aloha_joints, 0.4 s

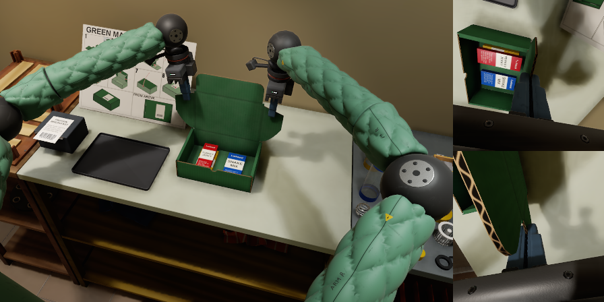R joints 120 26 -116 74 -60 87 -51, 917 -146 203, -3 1 -100, 100 4 -3, 2. L joints 100 31 -81 77 103 -98 -38, 905 121 203, -2 -19 -98, 100 4 -2, 2. Torso joints 461. Base. Camera 44 -240 896, 68 18 -71, 29 -96 4
[1.750, 0.542, -1.420, 1.351, 1.802, -1.703, -0.669, 0.01, 2.096, 0.460, -2.019, 1.295, -1.051, 1.527, -0.897, 0.01, 0.461, 0.000, 0.000, 0.000]

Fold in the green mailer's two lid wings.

[1.757, 0.569, -1.428, 1.418, 1.764, -1.659, -0.362, 0.00, 2.121, 0.471, -2.046, 1.338, -1.039, 1.490, -0.614, 0.00, 0.461, 0.000, 0.000, 0.000]
